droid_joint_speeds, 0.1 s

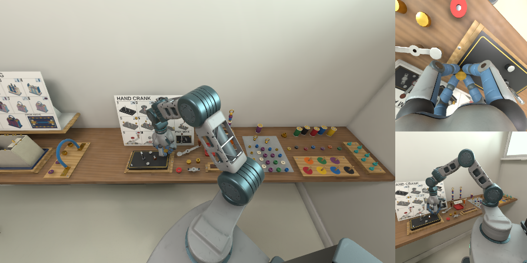R joints 80 -84 35 95 0 50 -33, 511 -134 53, 0 0 -100, 79 61 0, 17, tips 0 -18 157, 17 0 157, 0 19 158, -19 0 157. Torso joints 568. Base. Head -43 45. Camera 0 108 742, 52 -48 -71, -68 -73 0

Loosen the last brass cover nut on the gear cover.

[-0.06, 0.07, -0.02, 0.04, -0.01, 0.00, -1.93, 0.98, 0.000, 0.000, 0.000, 0.000, 0.000, 0.000, 0.000, 0.000, 0.000, 0.000, 0.000, 0.000, 0.000, 0.000, 0.000, 0.00, 0.00, 0.00]
